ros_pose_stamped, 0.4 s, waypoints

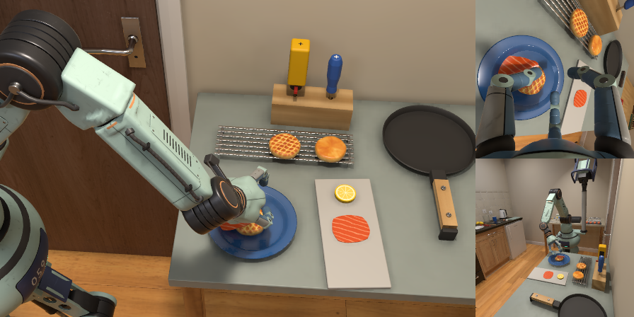R 503 136 90, 24 64 -73, 95 0 31, 48, tips 0 -32 147, 28 16 146, -28 16 147. Base. Camera 560 -564 1039, -9 64 -76, 99 14 0
pose: {position: {x: 0.5034, y: 0.1355, z: 0.0902}, orientation: {x: -0.618, y: -0.695, z: -0.344, w: 0.132}}
gripper: {position: 0.0481}
thumb: {thumb_x: 0.0000, thumb_y: -0.0323, thumb_z: 0.1467}
index: {index_x: 0.0276, index_y: 0.0157, index_z: 0.1464}
middle: {middle_x: -0.0276, middle_y: 0.0161, middle_z: 0.1466}
base: {forward: 0.0000, left: 0.0000, turn_left: 0.000}

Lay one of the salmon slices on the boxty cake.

pose: {position: {x: 0.5115, y: 0.1380, z: 0.0593}, orientation: {x: -0.527, y: -0.798, z: -0.221, w: 0.190}}
gripper: {position: 0.0547}
thumb: {thumb_x: 0.0000, thumb_y: -0.0353, thumb_z: 0.1467}
index: {index_x: 0.0300, index_y: 0.0169, index_z: 0.1464}
middle: {middle_x: -0.0306, middle_y: 0.0181, middle_z: 0.1466}
